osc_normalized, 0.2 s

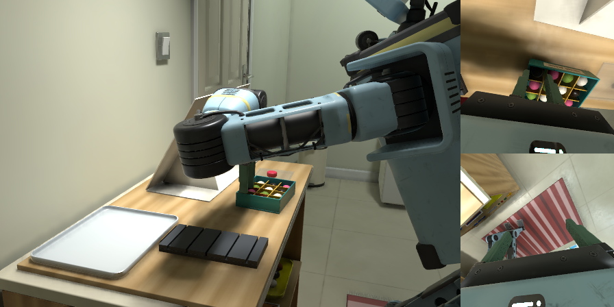R 402 -459 215, -1 -1 -100, 0 -100 1, 110. L 422 187 65, 0 0 -100, 26 -96 0, 32. Base. Camera -160 991 423, 60 -75 -27, -78 -63 2

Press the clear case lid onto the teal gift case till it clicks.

[0.000, 0.000, 0.000, 0.000, 0.000, 0.000, -1.00, 0.015, -0.037, 0.091, 0.000, 0.000, 0.000, 0.41, 0.000, 0.000, 0.000]
